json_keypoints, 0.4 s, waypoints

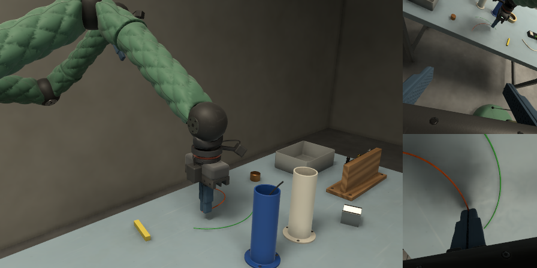R 660 -523 34, 0 0 -100, 3 -100 0, 0. L 745 34 312, 1 -75 -66, -96 -19 20, 110. Camera 210 -1189 479, 52 80 -31, 84 -54 1
{"right": {"points": [660.2, -522.8, 154.1, 660.0, -512.8, 34.1, 660.7, -533.2, 34.2]}, "left": {"points": [743.5, 123.7, 392.0, 682.3, 21.4, 325.5, 807.0, 46.6, 299.0]}}

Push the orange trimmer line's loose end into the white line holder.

{"right": {"points": [741.1, -556.3, 278.2, 715.7, -569.7, 161.2, 711.4, -588.6, 166.0]}, "left": {"points": [743.6, 123.6, 391.9, 682.5, 21.3, 325.3, 807.2, 46.6, 298.9]}}
